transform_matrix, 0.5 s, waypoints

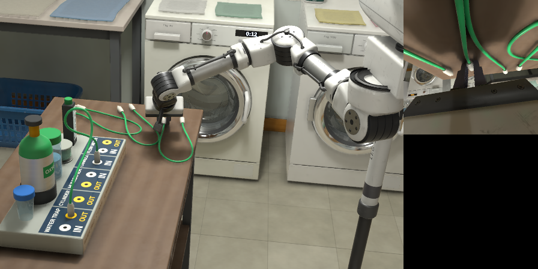R 680 -479 856, -7 -62 -78, 100 -9 -2, 14. Base. Camera 894 1297 1735, -17 -87 -46, -99 16 5
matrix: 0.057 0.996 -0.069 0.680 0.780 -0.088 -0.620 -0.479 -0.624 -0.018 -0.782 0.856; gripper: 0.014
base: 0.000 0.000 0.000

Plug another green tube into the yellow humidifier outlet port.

matrix: 0.116 0.988 -0.101 0.694 0.832 -0.152 -0.534 -0.435 -0.543 -0.022 -0.839 0.949; gripper: 0.000
